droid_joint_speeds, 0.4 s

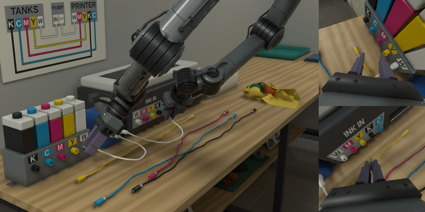R joints 29 10 -87 71 40 -79 -104, 471 -63 82, 55 -35 -76, -54 -84 0, 12. L joints 29 35 -67 78 -12 -74 -58, 510 313 78, 39 50 -77, 79 -61 0, 42. Torso joints 707. Base. Camera -313 1140 570, 54 -79 -30, -82 -57 0

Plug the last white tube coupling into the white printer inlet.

[-0.04, 0.10, 0.09, 0.14, -0.35, 0.39, -0.25, 1.00, -0.12, -0.26, 0.37, -0.31, 0.05, -0.30, 0.20, 0.55, 0.000, 0.000, 0.000, 0.000]
